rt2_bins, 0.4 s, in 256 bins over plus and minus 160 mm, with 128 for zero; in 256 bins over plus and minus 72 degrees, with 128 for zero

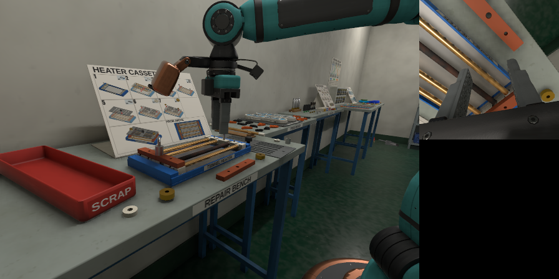R 321 445 118, 0 0 -100, -100 9 0, 44. Camera -136 673 217, 89 -39 -25, -40 -92 3

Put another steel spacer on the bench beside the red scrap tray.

0 150 202 129 128 127 61 153
